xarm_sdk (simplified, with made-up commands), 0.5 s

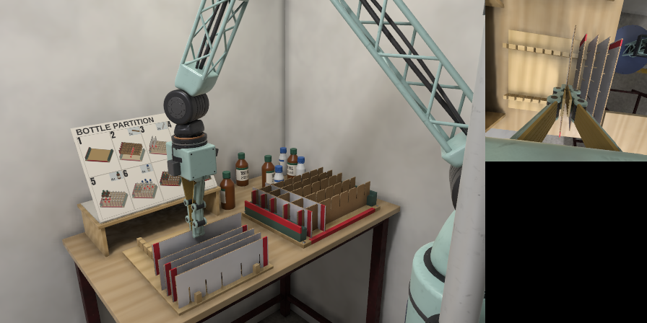R 618 293 129, 0 0 -100, -100 1 0, 1. Camera -199 757 620, 75 -58 -31, -62 -78 -4
arm.set_servo_cartesian([617.7, 292.7, 128.6, -179.9, 0.0, -90.6])
arm.set_gripper_position(7)

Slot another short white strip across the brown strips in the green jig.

arm.set_servo_cartesian([618.5, 280.0, 204.1, -180.2, -0.2, -88.0])
arm.set_gripper_position(0)
